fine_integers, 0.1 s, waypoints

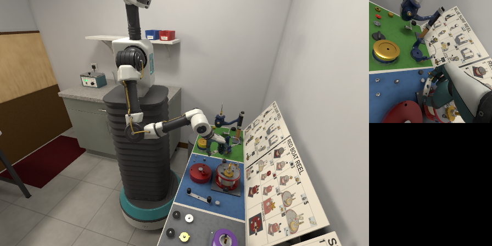R 449 -289 117, 6 -9 -99, 82 57 0, 47, tips 15 15 124, 21 79 126, 4 75 125, -12 72 122, -28 74 109. Base. Camera 334 -1015 712, -6 86 -51, 100 8 2
44877,-28920,11742,14193,26978,-727,4685,1473,1490,12449,2088,7867,12555,393,7484,12484,-1227,7166,12201,-2772,7359,10918,0,0,0

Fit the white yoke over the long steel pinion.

46747,-31978,14045,17412,25080,-907,3233,1487,1797,12439,2070,7645,12527,396,7487,12480,-1230,7162,12204,-2764,7344,10917,-1,-1,1
